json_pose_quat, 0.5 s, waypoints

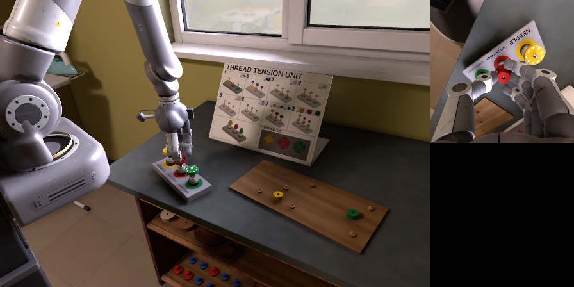R 427 71 863, 0 0 -100, 69 73 0, 21, tips 0 -20 175, 30 11 175, 0 24 178, -30 11 175. Camera -31 -678 1406, 54 66 -51, 74 -67 -9
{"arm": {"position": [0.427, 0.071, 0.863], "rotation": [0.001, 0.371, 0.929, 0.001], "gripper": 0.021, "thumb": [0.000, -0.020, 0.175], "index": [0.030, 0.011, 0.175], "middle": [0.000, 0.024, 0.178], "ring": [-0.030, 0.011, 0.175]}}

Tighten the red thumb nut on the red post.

{"arm": {"position": [0.428, 0.074, 0.863], "rotation": [0.000, 0.818, 0.575, 0.001], "gripper": 0.006, "thumb": [0.000, -0.007, 0.169], "middle": [0.000, 0.010, 0.174], "ring": [-0.030, 0.010, 0.175]}}
